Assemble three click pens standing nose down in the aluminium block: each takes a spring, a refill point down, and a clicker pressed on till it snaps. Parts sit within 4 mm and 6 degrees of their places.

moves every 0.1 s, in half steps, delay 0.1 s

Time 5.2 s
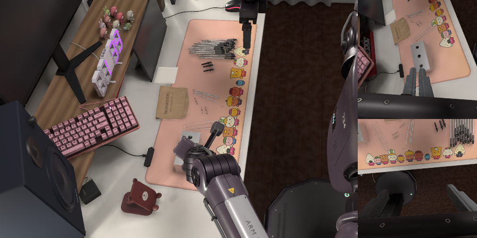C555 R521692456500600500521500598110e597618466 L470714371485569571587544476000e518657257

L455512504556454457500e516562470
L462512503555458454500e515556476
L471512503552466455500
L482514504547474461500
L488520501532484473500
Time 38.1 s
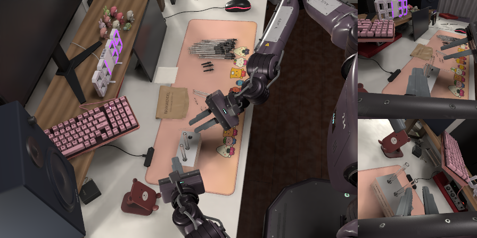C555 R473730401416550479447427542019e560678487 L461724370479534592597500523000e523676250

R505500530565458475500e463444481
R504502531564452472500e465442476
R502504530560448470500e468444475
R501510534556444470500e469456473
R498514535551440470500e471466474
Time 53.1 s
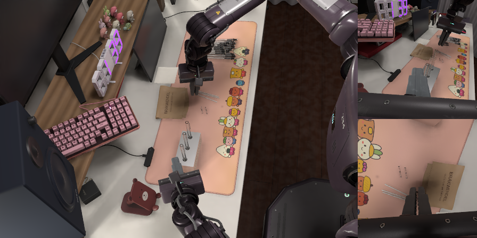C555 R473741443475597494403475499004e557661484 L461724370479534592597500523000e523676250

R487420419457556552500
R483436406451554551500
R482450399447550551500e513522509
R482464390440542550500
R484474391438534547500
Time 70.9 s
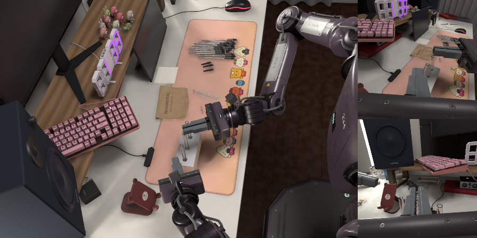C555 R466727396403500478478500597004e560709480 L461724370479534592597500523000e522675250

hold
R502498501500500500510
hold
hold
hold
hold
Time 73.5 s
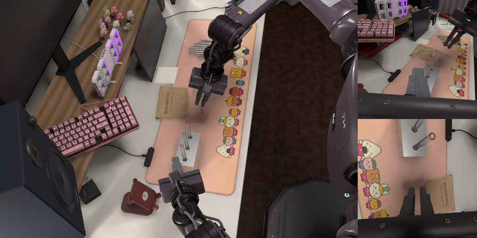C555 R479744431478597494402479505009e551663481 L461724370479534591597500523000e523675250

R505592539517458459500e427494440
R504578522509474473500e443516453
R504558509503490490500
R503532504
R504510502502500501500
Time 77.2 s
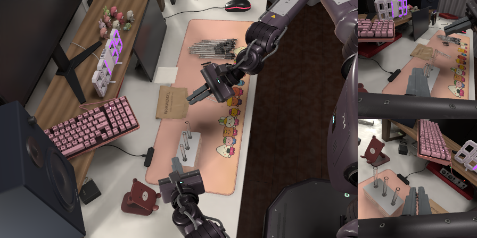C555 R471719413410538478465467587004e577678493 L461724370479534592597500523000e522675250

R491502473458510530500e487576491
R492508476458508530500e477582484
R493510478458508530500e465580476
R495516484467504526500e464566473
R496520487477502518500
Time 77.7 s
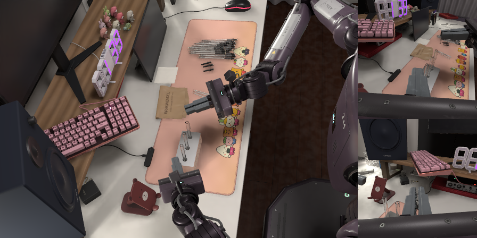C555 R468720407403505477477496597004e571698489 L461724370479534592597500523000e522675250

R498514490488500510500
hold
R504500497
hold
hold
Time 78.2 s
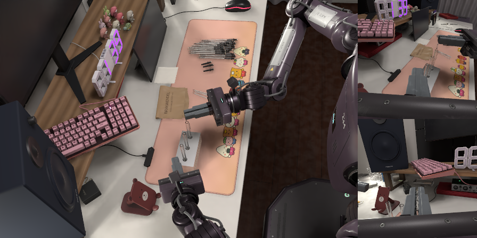C555 R468722406403500477477500597004e569701487 L461724370479534592597500523000e522675250

hold
hold
R503500499
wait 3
R502502501
R502504501
R503506499
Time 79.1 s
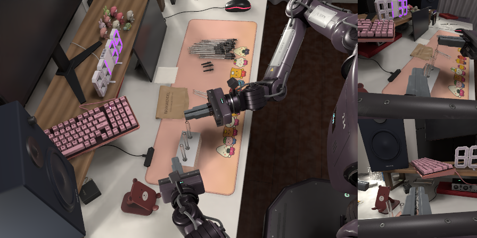C555 R468723406403500477477500597004e569702487 L461724370479534592597500523000e522675250

R503508499
R502510501
R502510501
R503510499
R503510499
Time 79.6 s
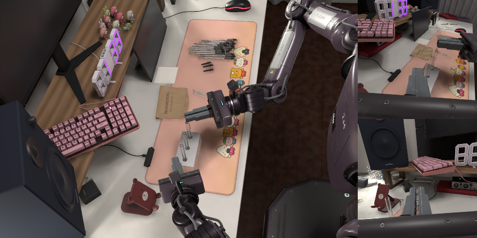C555 R468726406403500477477500597004e568703486 L461724370479534592597500523000e522675250

hold
hold
hold
R503498499500502500510
hold
R502500501500500500500
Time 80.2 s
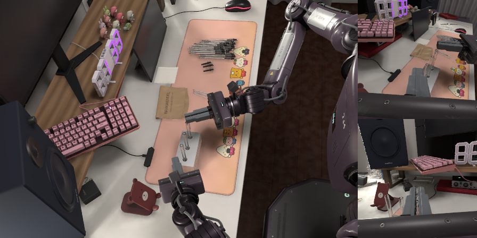C555 R468727406402500478478500598004e568704485 L461724370479534592597500523000e522675250

hold
hold
hold
R511496501505500498500
R522494505516500495500
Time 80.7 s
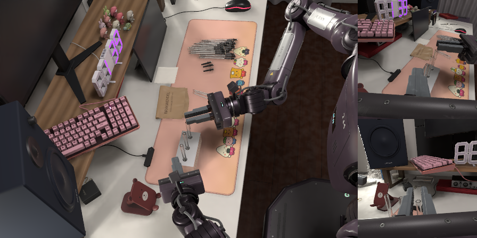C555 R468727406403500478478500597014e569703486 L461724370479534592597500523000e522675250

R528494507532498490500
R527494509550494481500
R526492511559490476500
R522492514558486478500e532436521
R521494515556486479495e520438515
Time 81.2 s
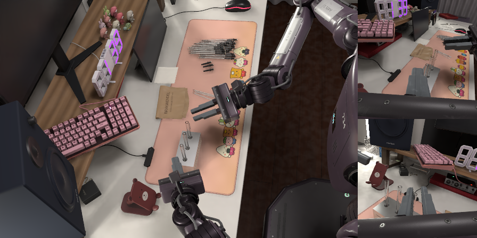C555 R475725409407527477468460586014e578690492 L461724370479534592597500523000e522675250

R521498520555482476500e509436509
R521500524555478476500e497434505
R523502530556474475500
R526506538559468472500
R527510548561462468500e480456494
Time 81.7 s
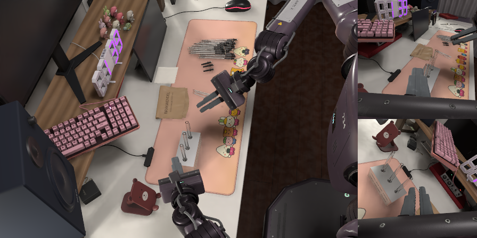C555 R481725416421558481440433544007e578675493 L461724370479534592597500523000e522675250

R530516556560456466500
R532522557557450464500
R532530559552446464500
R532540561546442463500
R530550560542438461500
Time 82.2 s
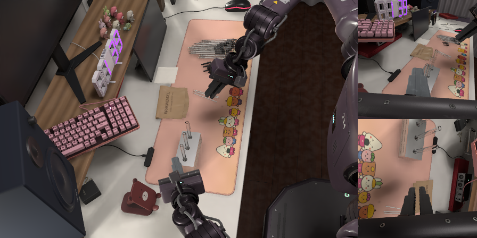C555 R488731431449585488417447482007e575668492 L461724370479534592597500523000e522676250

R528558559538436461500e457486487
R526568554532436460500e447486482
R522576545525436461500e437482474
R518584534518440464500e432486470
R512578524513452471500e433500468
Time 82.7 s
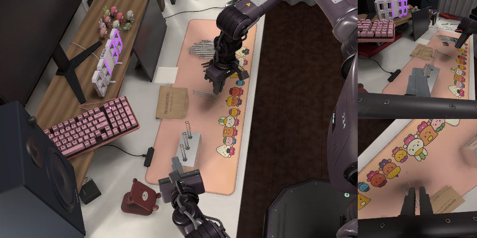C555 R495750446489599497436490424007e561664487 L461724370479534591597500523000e522675250

R507564513506474483500e455512479
R504544505
R505520503
hold
hold
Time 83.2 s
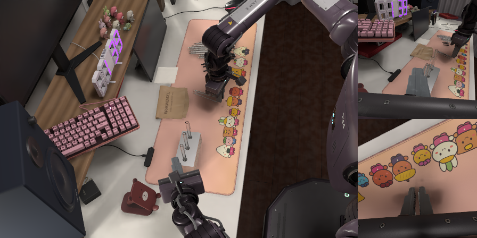C555 R496763449500600500449500414007e555667484 L461724370479534592597500523000e523675250

R501498498500498500500
hold
hold
R494510504500502500500
R487522507
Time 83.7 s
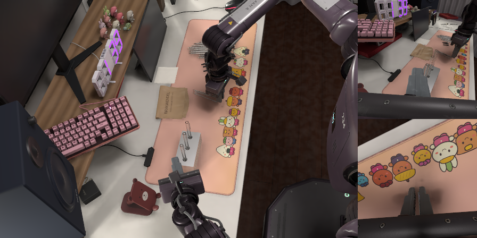C555 R495764449500600500450500414007e554667484 L461724370479534592597500523000e523675250

R491528504
R497526501
R502516501
R502506501
hold
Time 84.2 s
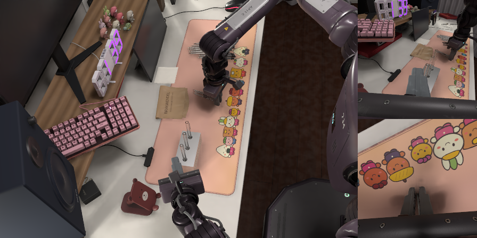C555 R494769450500600500449500414007e553669483 L461724370479534592597500523000e523675250

hold
R502502501500500500493
hold
hold
hold
hold
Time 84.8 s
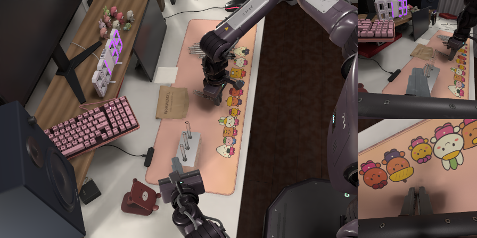C555 R494769450500600500449500414002e552669483 L461724370479534592597500523000e522675250

hold
hold
hold
R503476499499504502509
R503446499497508505500
R502414496495520513500
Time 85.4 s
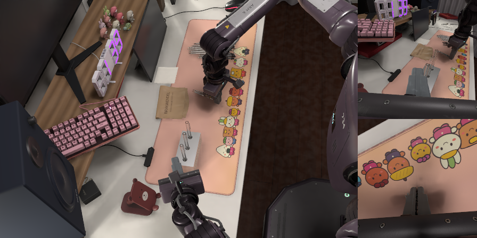C555 R494761450497600499445497416002e555668484 L461724370479534592597500523000e522675250

R499394493494532520500e552470522
R497388487491538522500e554476521
R495392484487542525500e553480516
R490402479485542526500e545488512
R487408473481540524500
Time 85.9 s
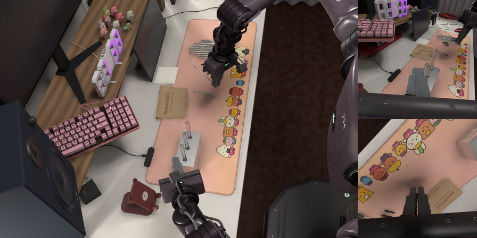C555 R492734446474596494423476441002e571662490 L461724370479534592597500523000e523676250

R487418469479540523500
R485426463479540523500
R483436458477538524500
R483442455475538523500
R479448453471536521500
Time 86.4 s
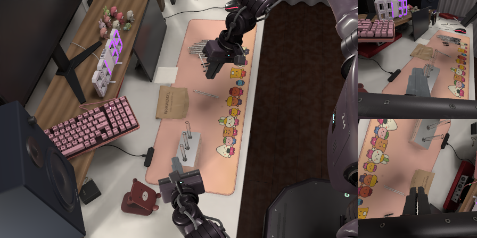C555 R487714436450586489416449481002e577661491 L461724370479534592597500523000e522675250

R477454448468534522500
R476460445468534522500e492492498
R476466445467532521500e487492495
R476470443464530522500e480498494
R475476440462530521500e471500492
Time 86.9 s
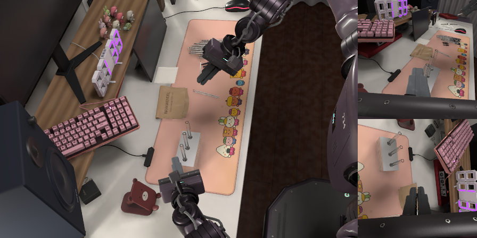C555 R480704420430569484429434525002e574660491 L461724370479534592597500523000e522675250

R475480440462528521500e464502491
R475484440460524520500e460502486
R475488440459522519500
R476490443459522519500
R477494443456520520500
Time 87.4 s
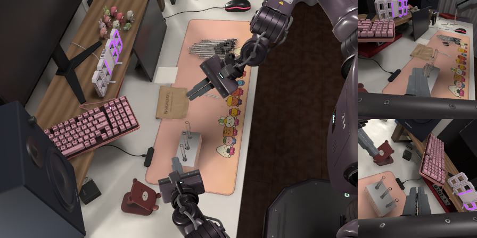C555 R472700404414547480453441565002e562661487 L461724370479534592597500523000e522675250

R477496443456516520500
R479500449456514520500e463536488
R483502455454512519500e473534491
R487502464458510517500
R490502472463506515500
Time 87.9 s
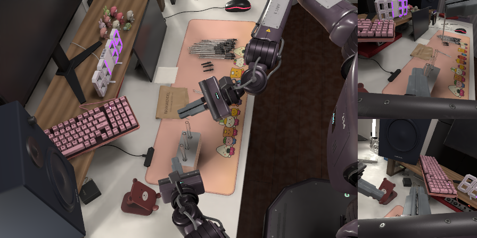C555 R466701390405522478472469591002e553670483 L461724370479534592597500523000e522675250

R491504478466504514500
R492504485466504514500
R495506488468504515500
R496506494473502513500e462528469
R499506497480500512500
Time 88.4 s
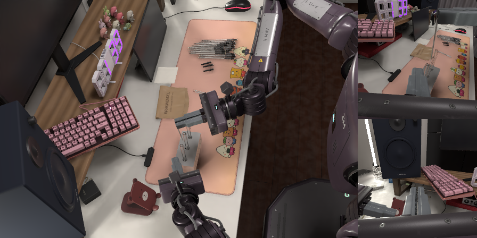C555 R464703385403505477477496597002e543675476 L461724370479534592597500523000e523675250

R502502501489500508500
R504498502
R504498500499500502500
hold
hold
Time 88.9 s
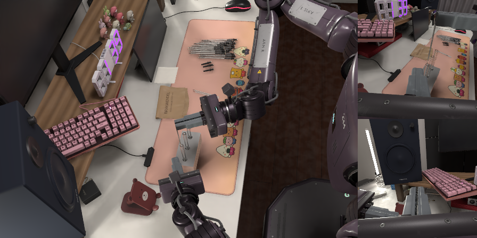C555 R464703385403500477477500597002e540677474 L461724370479534592597500523000e523675250

hold
hold
R504498502
hold
R504498502
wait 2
R506500501500500500507
R505504503
R504506502
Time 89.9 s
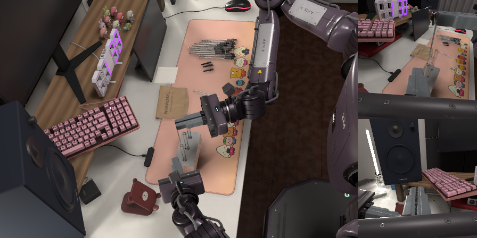C555 R464704386403500478478500597002e541677474 L461724370479534592597500523000e522675250

R504510502
R504524500e500528496
R504538500e498548495
R502552501
R502560501e497554487
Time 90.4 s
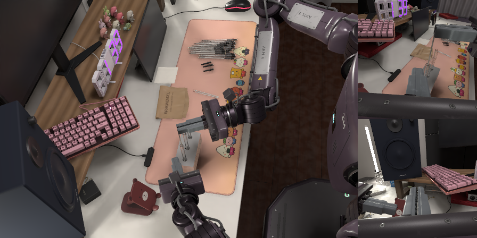C555 R464712386403500477477500597002e540686473 L461724370479534592597500523000e522675250

R504562502e502560487
R504560502e504550488
R504550502e506542492
R504538500e512540495
R503524499e510528498
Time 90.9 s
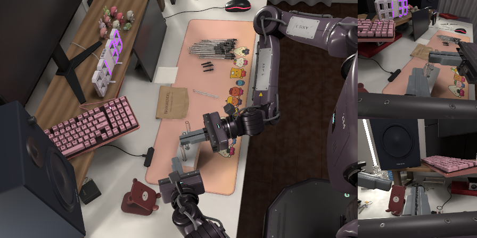C555 R464727385403500477477500597002e542700470 L461724370479534592597500523000e523675250

R502514501e504512497
hold
hold
R504500502
hold
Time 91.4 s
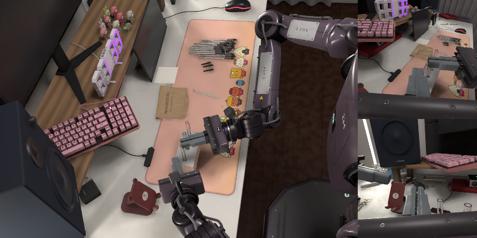C555 R464729385403500477477500597002e542701470 L461724370479534592597500523000e522675250

hold
R502498501500500500512
hold
hold
hold
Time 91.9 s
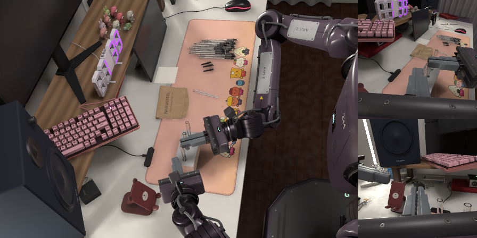C555 R464729386403500477477500597009e542701470 L461724370479534592597500523000e522675250

hold
hold
hold
R512498504507500499500
R523494507516500495500
R529492510536498487500
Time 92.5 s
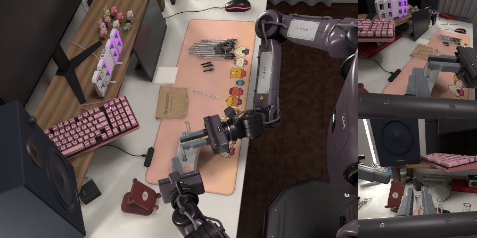C555 R466729386403502477477496597014e543700472 L461724370479534592597500523000e522675250

R529492513556494479500e519430541
R526492515557490480500e526426545
R519494516547490483500e538442540
R517496515540490484500e536458534
R519498516539488486495
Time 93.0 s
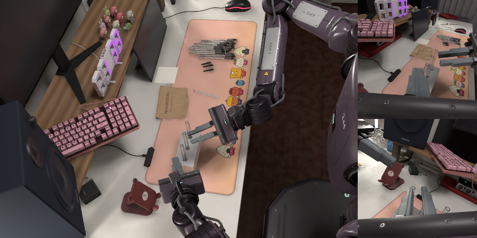C555 R471727390407528478467458585014e551684482 L461724370479534592597500523000e522675250

R519498521539486486500
R519500525538484483500
R519502528539484482500e504460505
R518502531540484483500e489440495
R523504548549474478500e506438501
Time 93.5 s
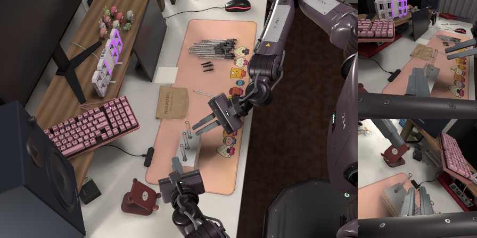C555 R476726396415548479450437559008e556674486 L461724370479534592597500523000e522675250

R532508566561464473500e521446506
R537510582564456468500e537456512
R538516592562450467500e545462514
R540524597556444466500e542474510
R540532601552440464500e532486507
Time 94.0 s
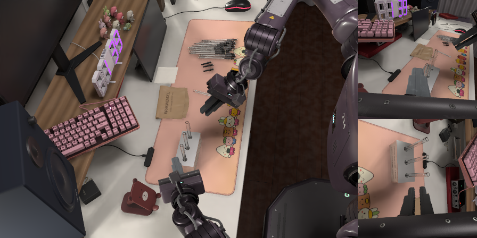C555 R484729417439578486422438496008e568663489 L461724370479534592597500523000e522675250

R539542603546438463500e521496506
R538550601540434462500e504496500
R536560592535432462500
R531570584529432461500
R526580567522434462500
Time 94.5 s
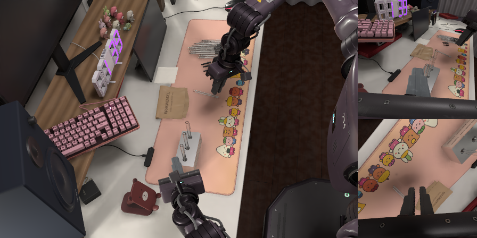C555 R494743444477597494432480430008e568662489 L461724370479534592597500523000e522675250

R518582548516440465500
R512570529509462478500
R507554513505484491500
R504530505e482502491
Re493498496
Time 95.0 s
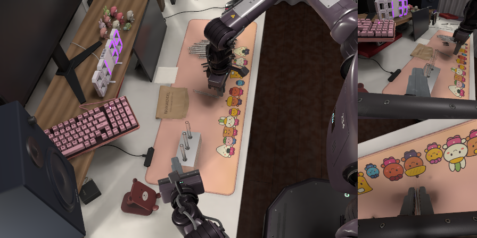C555 R498762454501600500460500408008e558664485 L461724370479534592597500523000e523675250

R501498498
hold
hold
hold
R501498498
R499498497
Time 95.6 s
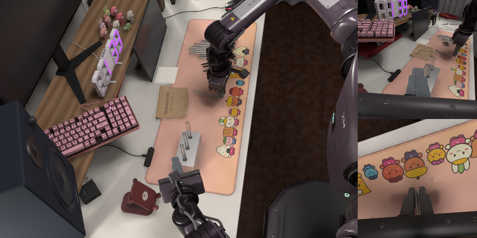C555 R498763454500600500460500408008e558664485 L461724370479534592597500523000e522675250

hold
hold
R502510501
R502524501
R503526499
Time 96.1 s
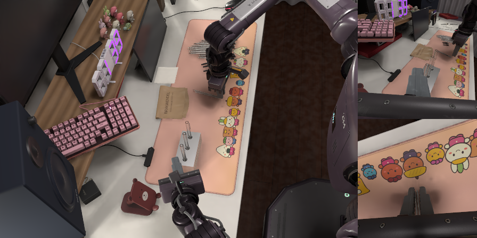C555 R497764454500600500460500408008e557666485 L461724370479534592597500523000e522675250

R501522498
R500514500
hold
R499500502
R494500504
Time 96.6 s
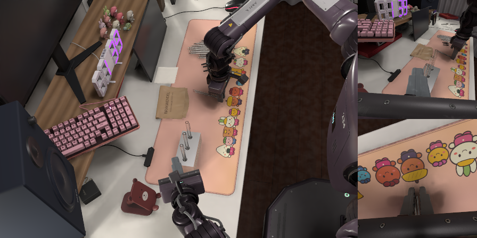C555 R497769454500600500460500408008e556667485 L461724370479534592597500523000e522675250

hold
R500502500
hold
hold
R502502501500500500492
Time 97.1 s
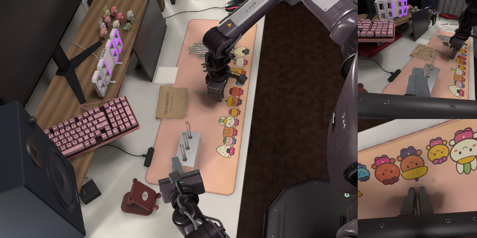C555 R496769454500600500460500408008e555667484 L461724370479534592597500523000e522675250

hold
hold
hold
hold
hold
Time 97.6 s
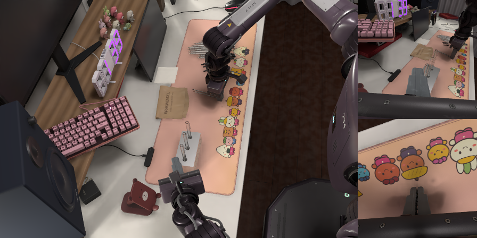C555 R496769454500600500460500408002e555667484 L461724370479534592597500523000e522675250

R503476499499504502500
R501446498500508504509
R502418496496518512500
R501400494493530519500e555474519
R498394490491538522500
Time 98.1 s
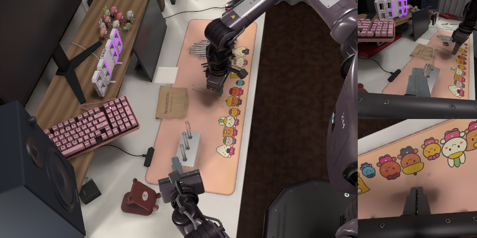C555 R496752453491600498448493415002e565663488 L461724370479534592597500523000e523675250

R496398487488542523500
R491406482486542522500
R489412478485540521500
R488420476482538522500
R488428471479538523500
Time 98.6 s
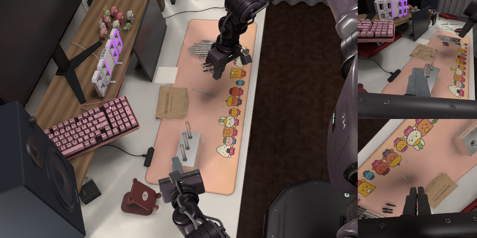C555 R493727448467594493423469444002e578662492 L461724370479534592597500523000e522676250

R485436468477538522500e521494502
R484440465476538521500
R482446461474536520500
R481454459471536521500
R480460456469534520500
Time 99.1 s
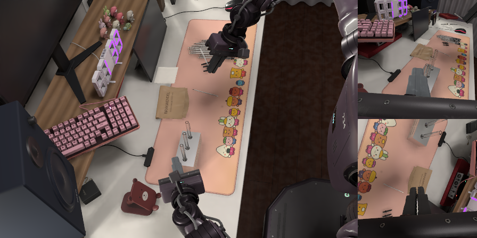C555 R488711438445582487419443485002e583662493 L461724370479534592597500523000e522675250

R479464453469532520500
R477468452468532519500
R476472450465530520500
R476476450465528520500
R476480450463528519500
